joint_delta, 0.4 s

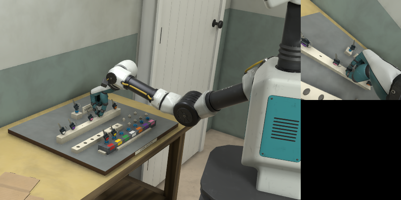R joints 49 21 56 12 -67 4, 652 -443 69, 0 0 -100, 96 -27 0, 0, tips 15 35 125, 16 56 125, 6 43 73, -10 40 65, -21 39 59. Torso joints 342. Base. Camera 79 1024 773, 23 -90 -38, -96 -28 9

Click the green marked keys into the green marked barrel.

R509505530502461503500t501514496i502489496m500500495r500500496l501500496
